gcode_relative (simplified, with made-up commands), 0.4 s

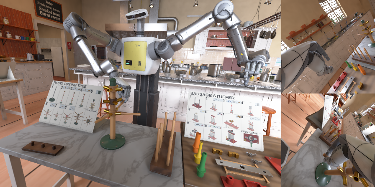R 398 133 203, 12 3 -99, -25 97 0, 0, tips 17 39 134, 18 62 135, 7 48 67, -11 47 60. L 155 720 383, 49 -9 -86, -85 16 -50, 13, tips 15 -30 134, 17 -72 135, 7 -47 80, -11 -44 71. Base. Camera 990 627 471, -81 -51 -27, -54 84 6

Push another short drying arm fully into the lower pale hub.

T1 G91 G1 X0.3 Y-0.3 Z-2.2 A0.0 B0.0 C0.0 S0.3
T1 M100 (thumb) -1.7 -16.5 5.7
T1 M100 (index) -2.1 16.3 6.1
T2 G91 G1 X0.3 Y0.1 Z-0.1 A0.0 B0.0 C0.0 S13.1
